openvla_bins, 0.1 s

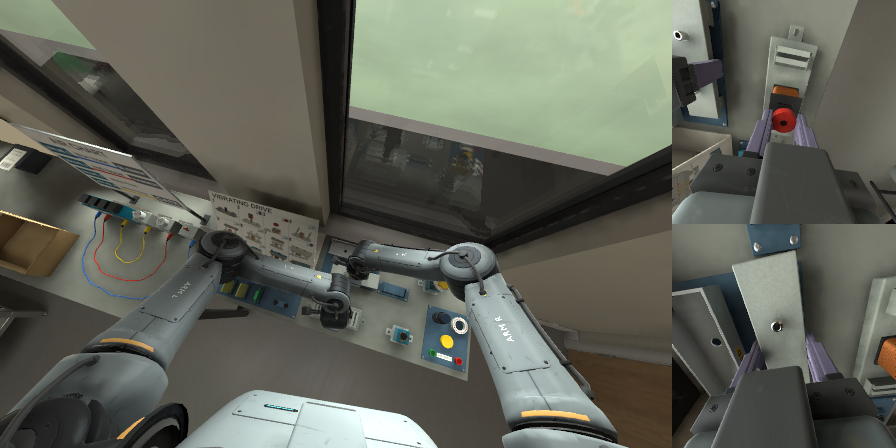R 76 216 924, 0 36 93, -25 90 -35, 58. L -3 319 799, 0 36 93, -29 89 -34, 33. Base. Head 8 69. Camera 966, 0 -36 -93

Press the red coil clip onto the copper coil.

128 128 128 128 128 128 130 128 129 132 128 128 128 0 128 128 128 128 128
